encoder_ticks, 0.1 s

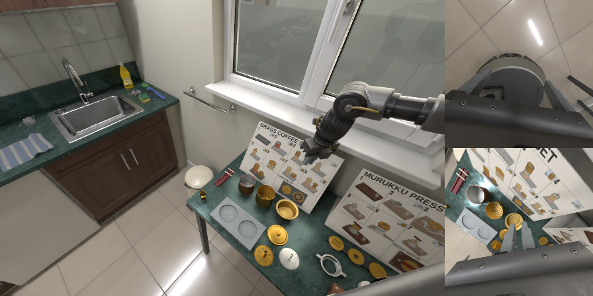R joints 97 60 -107 100 -73 -3 -50, 521 -448 1098, 14 0 -99, 0 -100 0, 12. L joints -17 10 -28 26 1 0 -73, 14 312 523, 11 -2 -99, 97 -21 11, 110. Torso joints 922. Base. Camera 132 -19 1622, 71 -16 -69, -22 -98 0
3154,2728,833,3183,1223,2011,1475,12,1853,2165,1729,2345,2062,2048,1221,110,922,0,0,2048

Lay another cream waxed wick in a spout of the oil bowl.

3155,2730,834,3186,1222,2009,1477,12,1853,2165,1729,2343,2062,2050,1221,110,922,18,1,2122
